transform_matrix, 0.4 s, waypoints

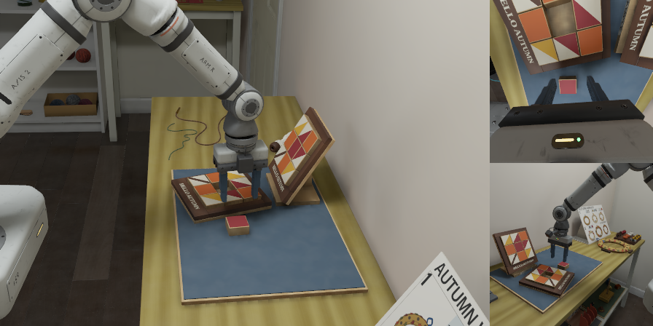R 576 245 83, 0 1 -100, 97 24 0, 60. Base. Camera 533 -905 780, 4 88 -47, 100 -2 4
matrix: -0.243 0.970 0.004 0.576 0.970 0.243 0.006 0.245 0.005 0.005 -1.000 0.083; gripper: 0.060
base: 0.000 0.000 0.000

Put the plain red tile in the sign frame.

matrix: -0.189 0.982 0.000 0.572 0.982 0.189 0.002 0.208 0.002 0.000 -1.000 0.066
